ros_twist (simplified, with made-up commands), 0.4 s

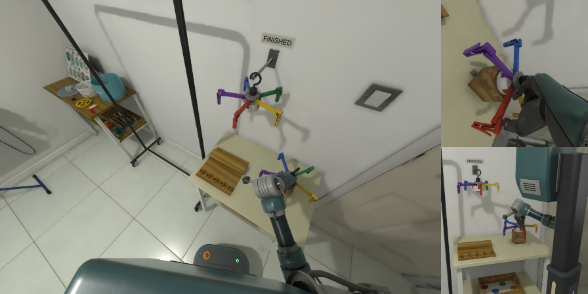R 399 -240 152, -16 -48 -87, 92 -38 4, 25, tips 15 18 125, 15 74 125, 6 43 74, -10 40 66, -22 39 60. Base. Camera 121 8 789, 60 8 -80, 13 -99 0

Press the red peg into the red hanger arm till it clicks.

twist: {linear: {x: 0.010, y: -0.003, z: 0.053}, angular: {x: 0.00, y: 0.00, z: 0.00}}
gripper: {position: 0.017}
thumb: {thumb_x: -0.008, thumb_y: 0.001, thumb_z: 0.001}
index: {index_x: 0.000, index_y: 0.000, index_z: 0.000}
middle: {middle_x: 0.000, middle_y: 0.000, middle_z: 0.000}
ring: {ring_x: 0.000, ring_y: 0.000, ring_z: 0.000}
little: {little_x: 0.000, little_y: 0.000, little_z: 0.000}
cmd_vel: {linear: {x: 0.000, y: 0.001}, angular: {z: 0.005}}
